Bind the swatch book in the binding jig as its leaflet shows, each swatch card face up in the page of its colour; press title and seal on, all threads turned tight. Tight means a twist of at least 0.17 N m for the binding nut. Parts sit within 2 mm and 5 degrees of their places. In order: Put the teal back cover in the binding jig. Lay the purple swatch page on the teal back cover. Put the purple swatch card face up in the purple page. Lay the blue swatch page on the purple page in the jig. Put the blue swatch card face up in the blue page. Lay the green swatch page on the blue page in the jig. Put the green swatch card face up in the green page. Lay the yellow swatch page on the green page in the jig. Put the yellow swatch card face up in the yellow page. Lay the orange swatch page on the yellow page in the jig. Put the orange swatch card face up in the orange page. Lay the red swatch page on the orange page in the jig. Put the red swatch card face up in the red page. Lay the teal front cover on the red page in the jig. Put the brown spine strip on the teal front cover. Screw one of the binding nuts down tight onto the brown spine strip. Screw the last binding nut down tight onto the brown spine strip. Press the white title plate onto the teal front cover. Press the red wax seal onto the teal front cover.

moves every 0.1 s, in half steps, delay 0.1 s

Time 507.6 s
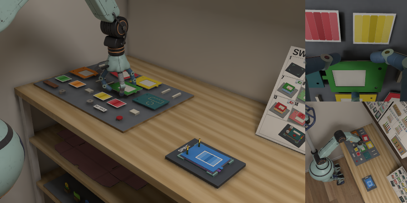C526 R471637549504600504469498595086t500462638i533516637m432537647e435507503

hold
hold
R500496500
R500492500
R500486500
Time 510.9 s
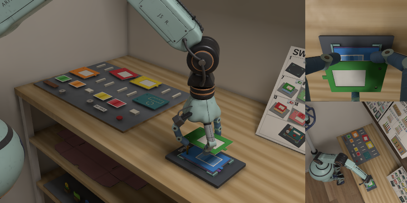C526 R534626441505600504474498596086t500462638i533516637m432537647e463510447

hold
hold
R501510502
R501522502
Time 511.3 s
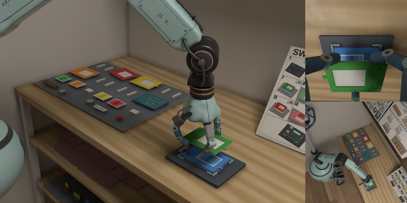C526 R534626441505600503474498596086t500462638i533516637m432537647e463510448

R501526502502500499500
R501522502
R499512502
hold
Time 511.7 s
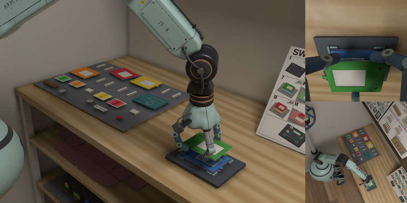C526 R535631441505600504474497596086t500462638i533516637m432537647e465513447

R500500500
hold
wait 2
R500502500
R498504499
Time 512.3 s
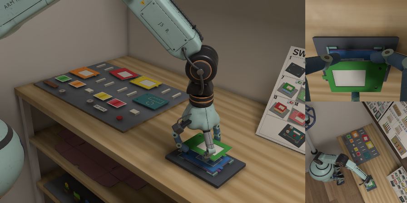C526 R535631441506600504474497596086t500462638i533516637m432537647e465513447

R500506500
R500506500
R500508500
R500510500
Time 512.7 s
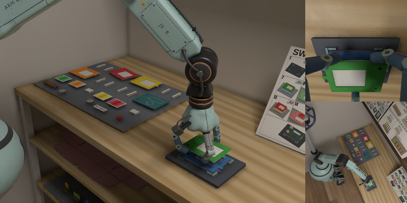C526 R535633441506600504474497596086t500462638i533516637m432537647e466513447

R500514500
R500520500
R500524500
R500522500
